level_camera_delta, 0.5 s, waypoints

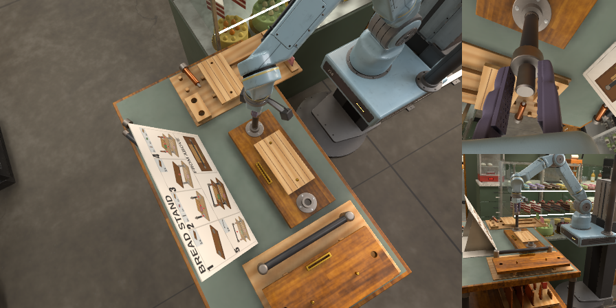R 38 681 356, -1 100 0, -38 0 -92, 24. Base. Camera 853, -5 95 32, 100 5 0

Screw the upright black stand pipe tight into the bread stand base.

R512501502501372500500 B500500500
